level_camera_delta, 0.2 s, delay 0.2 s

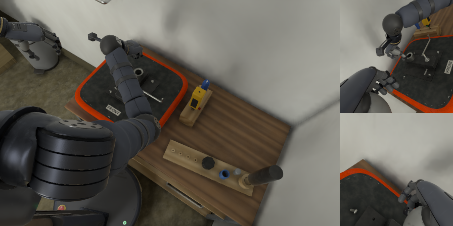R -129 740 609, 1 100 3, 47 -3 88, 34, tips 16 13 112, 16 79 111, 7 44 74, -10 40 66, -21 39 60. L -404 602 505, 10 99 4, -92 10 -37, 61, tips 15 -9 125, 21 -85 126, 4 -85 125, -12 -86 122, -27 -88 109. Base. Camera 902, 5 90 43, 100 -6 0

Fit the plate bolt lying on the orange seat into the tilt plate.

R459570523503502499480t501515494i502488497r500500499l500500500 L501500500t500500500i500499500m500500500r500500500l500500500 B500500500
